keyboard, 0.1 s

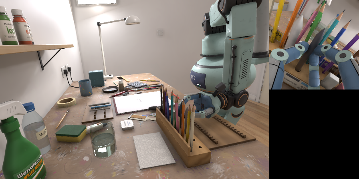R 141 236 454, -92 2 -40, -40 0 92, 6, tips 0 -19 150, 7 4 146, -6 3 146. Base. Camera 328, -2 30 95, 100 7 0

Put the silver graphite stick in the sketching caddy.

> f1 s1 x6
